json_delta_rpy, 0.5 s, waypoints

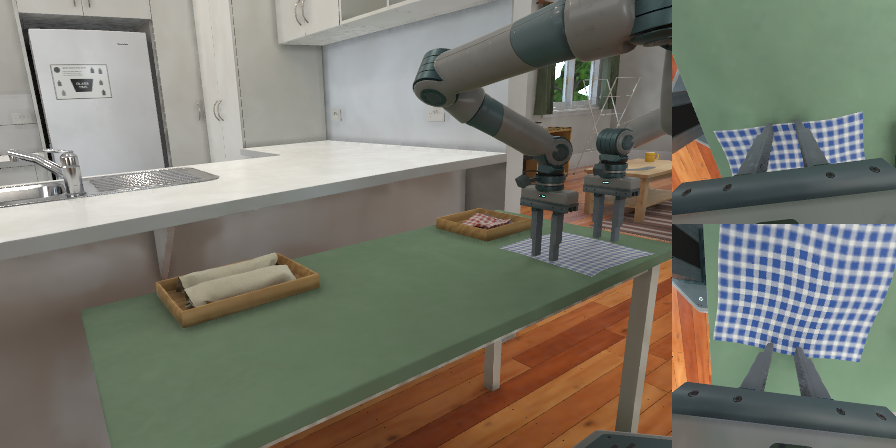R 381 -277 22, -1 1 -100, 100 -5 -1, 38. L 396 -16 21, 0 0 -100, 100 -6 0, 39. Base. Camera -260 1013 413, 82 -51 -25, -54 -84 -5

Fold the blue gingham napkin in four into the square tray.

{"right": {"position": {"x": -0.3, "y": 0.0, "z": -6.4}, "rotation": {"roll": 0.0, "pitch": -0.1, "yaw": 0.0}}, "left": {"position": {"x": 0.4, "y": 0.0, "z": -6.3}, "rotation": {"roll": 0.0, "pitch": -0.1, "yaw": 0.0}}, "base": {"forward": 0.0, "left": 0.1, "turn_left": 0.0}}
